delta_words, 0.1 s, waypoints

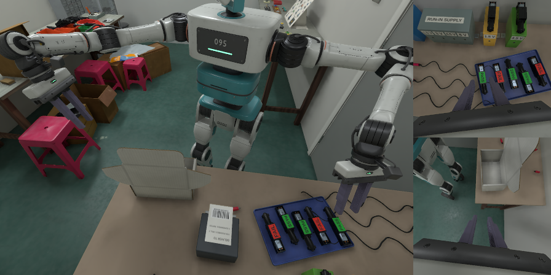R -420 455 498, 30 95 -8, -25 0 -97, 30. L 446 587 248, 3 93 -37, -100 0 -10, 42. Base. Camera 690, 1 73 68, 100 -1 0

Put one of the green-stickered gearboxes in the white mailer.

R right 1 L down 23 near 8 close 3 B500500500
